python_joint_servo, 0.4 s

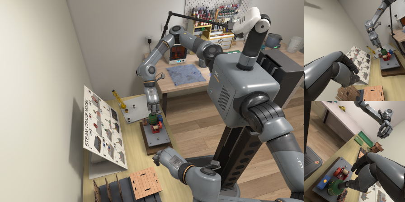R joints 67 82 -80 114 -58 48 110, 426 -115 204, 9 0 -100, -12 99 -1, 26, tips 17 26 123, 25 68 124, 6 68 125, -13 40 66. L joints -19 67 20 115 -61 58 126, 433 264 297, 20 -36 -91, -54 74 -41, 4, tips 17 -36 124, 24 -57 124, 6 -56 125, -13 -57 121. Torso joints 699. Base. Camera 525 620 948, -9 -73 -68, -99 13 -1
right.servo_j([1.167, 1.437, -1.395, 1.993, -1.007, 0.842, 1.922])
right.gripper.move(0.026)
right.move_thumb(0.017, 0.026, 0.123)
right.move_index(0.025, 0.068, 0.124)
right.move_middle(0.006, 0.068, 0.125)
right.move_ring(-0.013, 0.040, 0.066)
left.servo_j([-0.330, 1.175, 0.344, 2.007, -1.063, 1.015, 2.205])
left.gripper.move(0.004)
left.move_thumb(0.017, -0.036, 0.124)
left.move_index(0.024, -0.057, 0.124)
left.move_middle(0.006, -0.056, 0.125)
left.move_ring(-0.013, -0.057, 0.121)
torso.move(0.699)
base.move(0.000, 0.000, 0.000)

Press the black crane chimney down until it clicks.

right.servo_j([1.116, 1.430, -1.402, 1.968, -0.978, 0.824, 1.851])
right.gripper.move(0.033)
right.move_thumb(0.020, 0.018, 0.126)
left.servo_j([-0.312, 1.186, 0.328, 2.000, -1.063, 1.010, 2.213])
left.move_thumb(0.017, -0.036, 0.123)
left.move_index(0.024, -0.056, 0.124)
left.move_middle(0.006, -0.057, 0.125)
left.move_ring(-0.014, -0.058, 0.121)
torso.move(0.698)
